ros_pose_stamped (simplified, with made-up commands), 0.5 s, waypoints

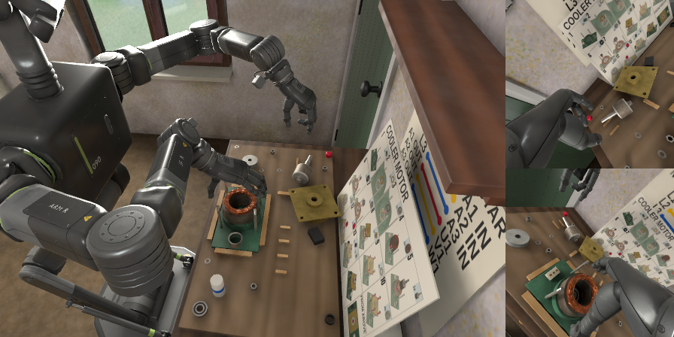R 401 9 111, 5 -5 -100, 96 27 4, 96, tips 15 -19 119, 21 113 120, 4 113 121, -12 113 118, -27 105 101. L 545 239 164, 0 0 -100, -96 28 0, 34, tips 14 -16 126, 22 -82 128, 5 -48 110, -10 -40 66, -21 -39 60. Base. Camera 546 -530 744, -13 70 -70, 99 15 -3
right_pose: {position: {x: 0.4006, y: 0.0091, z: 0.1113}, orientation: {x: 0.604, y: 0.796, z: -0.005, w: 0.036}}
right_gripper: {position: 0.0960}
right_thumb: {thumb_x: 0.0150, thumb_y: -0.0186, thumb_z: 0.1193}
right_index: {index_x: 0.0209, index_y: 0.1127, index_z: 0.1203}
right_middle: {middle_x: 0.0036, middle_y: 0.1133, middle_z: 0.1214}
right_ring: {ring_x: -0.0125, ring_y: 0.1133, ring_z: 0.1180}
right_little: {little_x: -0.0271, little_y: 0.1054, little_z: 0.1014}
left_pose: {position: {x: 0.5454, y: 0.2388, z: 0.1638}, orientation: {x: 0.600, y: -0.800, z: 0.000, w: 0.001}}
left_gripper: {position: 0.0345}
left_thumb: {thumb_x: 0.0144, thumb_y: -0.0156, thumb_z: 0.1264}
left_index: {index_x: 0.0222, index_y: -0.0821, index_z: 0.1282}
left_middle: {middle_x: 0.0050, middle_y: -0.0481, middle_z: 0.1096}
left_ring: {ring_x: -0.0099, ring_y: -0.0398, ring_z: 0.0657}
left_little: {little_x: -0.0213, little_y: -0.0390, little_z: 0.0597}
base: {forward: 0.0000, left: 0.0000, turn_left: 0.000}

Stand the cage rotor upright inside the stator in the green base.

right_pose: {position: {x: 0.4005, y: 0.0091, z: 0.1114}, orientation: {x: 0.604, y: 0.796, z: -0.005, w: 0.036}}
right_thumb: {thumb_x: 0.0150, thumb_y: -0.0187, thumb_z: 0.1193}
right_index: {index_x: 0.0212, index_y: 0.1131, index_z: 0.1197}
right_middle: {middle_x: 0.0036, middle_y: 0.1132, middle_z: 0.1215}
right_ring: {ring_x: -0.0125, ring_y: 0.1130, ring_z: 0.1182}
right_little: {little_x: -0.0280, little_y: 0.1086, little_z: 0.0989}
left_gripper: {position: 0.0713}
left_thumb: {thumb_x: 0.0154, thumb_y: 0.0124, thumb_z: 0.1234}
left_index: {index_x: 0.0150, index_y: -0.1058, index_z: 0.1240}
left_middle: {middle_x: 0.0058, middle_y: -0.0438, middle_z: 0.0739}
left_ring: {ring_x: -0.0099, ring_y: -0.0399, ring_z: 0.0659}
left_little: {little_x: -0.0206, little_y: -0.0390, little_z: 0.0591}
